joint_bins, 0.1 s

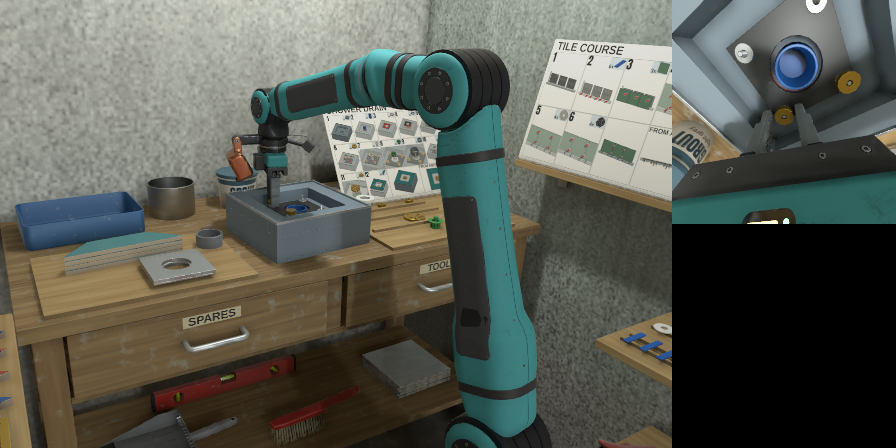R joints -6 11 94 0 74 -69, 758 74 88, 0 0 -100, -96 26 0, 31. Camera -466 682 517, 79 -51 -34, -53 -85 3

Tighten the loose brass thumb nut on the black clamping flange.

128 128 128 128 128 89 71
